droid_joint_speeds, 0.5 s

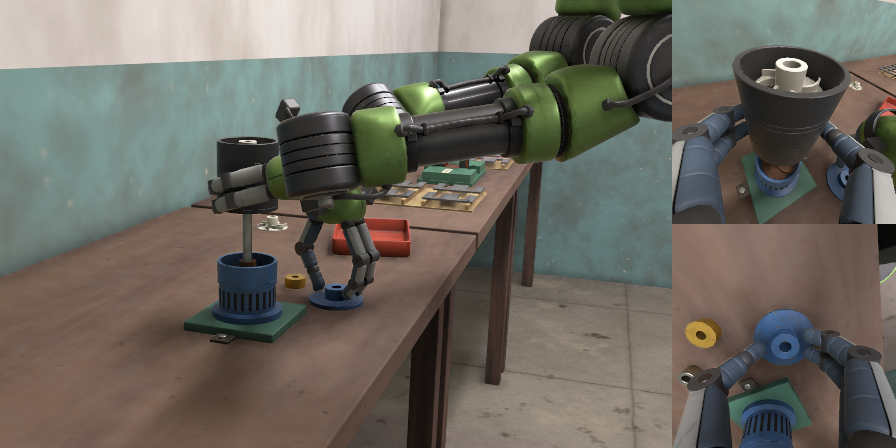R joints -46 7 74 -37 -68 -105, 429 54 27, -4 1 -100, -94 34 4, 40, tips 0 -29 145, 12 28 147, -12 28 147. L joints 23 -9 90 74 -94 3, 506 173 168, 80 -50 -35, -53 -85 0, 69, tips 0 43 145, 12 -43 146, -12 -43 146. Torso joints 771. Base. Camera 136 1079 357, 27 -94 -23, -96 -28 2

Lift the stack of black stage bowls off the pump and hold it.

[0.02, -0.06, 0.40, 0.07, -0.27, 0.00, 0.75, 0.000, 0.013, -0.002, 0.000, -0.011, -0.002, 0.000, -0.014, -0.002, 0.00, -0.04, 0.32, 0.03, -0.07, 0.27, 0.57, 0.000, 0.000, 0.000, 0.000, 0.000, 0.000, 0.000, 0.000, 0.000, 0.000, 0.000, 0.000, 0.000]
